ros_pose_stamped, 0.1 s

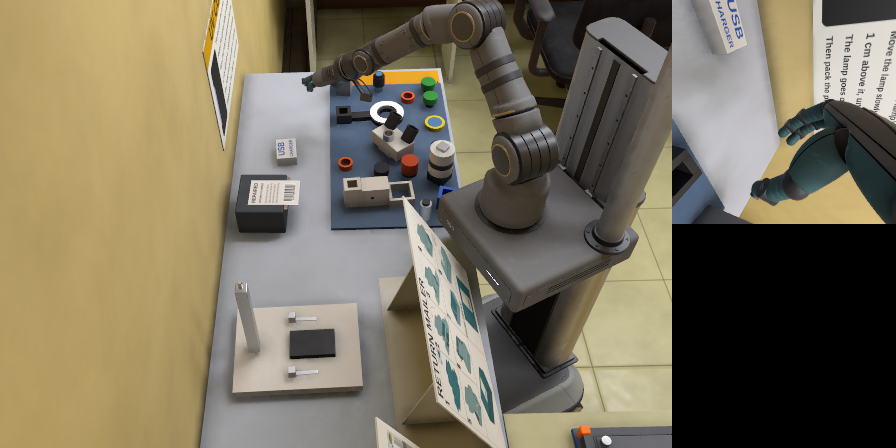R 221 -563 123, -25 -56 -79, 92 -40 0, 55, tips 13 6 105, 18 73 106, 3 73 105. Base. Camera 792 702 1225, -27 -59 -76, -89 45 -3
pose: {position: {x: 0.2214, y: -0.5633, z: 0.1230}, orientation: {x: 0.790, y: 0.520, z: -0.273, w: 0.177}}
gripper: {position: 0.0545}
thumb: {thumb_x: 0.0127, thumb_y: 0.0060, thumb_z: 0.1047}
index: {index_x: 0.0177, index_y: 0.0731, index_z: 0.1056}
middle: {middle_x: 0.0034, middle_y: 0.0732, middle_z: 0.1053}
base: {forward: 0.0000, left: 0.0000, turn_left: 0.000}

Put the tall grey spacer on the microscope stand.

pose: {position: {x: 0.1722, y: -0.6017, z: 0.1228}, orientation: {x: 0.817, y: 0.462, z: -0.302, w: 0.169}}
gripper: {position: 0.0551}
thumb: {thumb_x: 0.0130, thumb_y: 0.0053, thumb_z: 0.1047}
index: {index_x: 0.0177, index_y: 0.0732, index_z: 0.1048}
middle: {middle_x: 0.0034, middle_y: 0.0729, middle_z: 0.1053}
base: {forward: -0.0001, left: 0.0000, turn_left: 0.000}
